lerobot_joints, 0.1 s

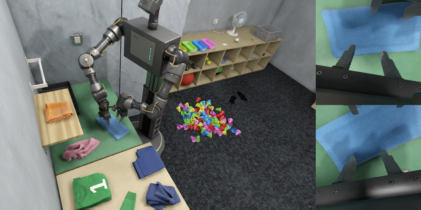R joints 67 0 -123 74 -51 -8 0, 421 -38 833, -8 5 -100, 25 97 3, 58. L joints 31 9 -75 92 -79 -67 134, 341 19 844, 20 -7 -98, -34 -94 0, 59. Torso joints 935. Base. Camera 1062 803 2058, -61 -39 -69, -64 75 15
{"right_j1.pos": 67.4, "right_j2.pos": 0.3, "right_j3.pos": -122.8, "right_j4.pos": 74.2, "right_j5.pos": -50.9, "right_j6.pos": -8.1, "right_j7.pos": 0.3, "right_grip.pos": 53, "left_j1.pos": 31.4, "left_j2.pos": 8.7, "left_j3.pos": -74.5, "left_j4.pos": 92.4, "left_j5.pos": -78.7, "left_j6.pos": -67.0, "left_j7.pos": 133.6, "left_grip.pos": 53, "t1.pos": 935.4, "forward.pos": 0.0, "left.pos": 0.0, "turn_left.pos": 0.0}

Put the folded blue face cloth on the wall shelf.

{"right_j1.pos": 67.3, "right_j2.pos": -3.4, "right_j3.pos": -124.3, "right_j4.pos": 68.4, "right_j5.pos": -51.5, "right_j6.pos": -3.4, "right_j7.pos": -5.4, "right_grip.pos": 53, "left_j1.pos": 29.6, "left_j2.pos": 5.3, "left_j3.pos": -72.0, "left_j4.pos": 87.9, "left_j5.pos": -81.4, "left_j6.pos": -68.6, "left_j7.pos": 140.5, "left_grip.pos": 53, "t1.pos": 935.4, "forward.pos": 0.0, "left.pos": 0.0, "turn_left.pos": 0.0}
